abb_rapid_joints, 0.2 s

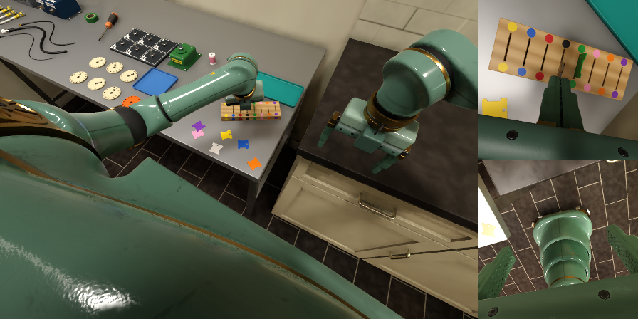R joints 102 19 -107 104 -112 89 -123, 405 -47 219, 0 0 -100, 0 -100 0, 110. L joints 32 32 -36 96 56 -105 104, 519 278 81, 38 14 -91, 59 -80 13, 0. Torso joints 437. Camera 92 34 605, 40 25 -88, 53 -85 0
T_ROB_R: MoveAbsJ [101.5,19.5,-107.0,104.1,-111.7,88.7,-123.1], vmax, fine, tool0;
T_ROB_R: g_MoveTo 110.0;
T_ROB_L: MoveAbsJ [31.6,32.4,-36.1,96.4,56.0,-104.6,103.8], vmax, fine, tool0;
T_ROB_L: g_MoveTo 0.2;
Set_torso [436.6];

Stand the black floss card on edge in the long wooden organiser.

T_ROB_R: MoveAbsJ [101.5,19.5,-106.9,104.2,-111.7,88.7,-123.0], vmax, fine, tool0;
T_ROB_L: MoveAbsJ [37.2,28.7,-38.7,86.7,56.6,-107.6,99.4], vmax, fine, tool0;
